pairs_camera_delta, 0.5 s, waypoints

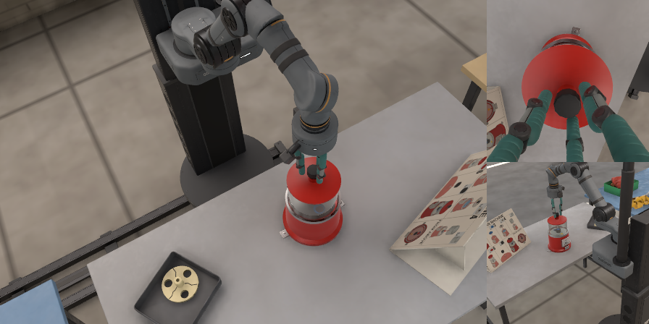R 176 20 1202, 11 54 84, -99 0 13, 42. Base. Camera 1305, -11 -54 -83

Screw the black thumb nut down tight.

position x=+0 y=+0 z=+0 rotation rx=-0.1 ry=-0.1 rz=+0.0 grip=-24 | base forward=+0 left=+0 turn_left=+0.0
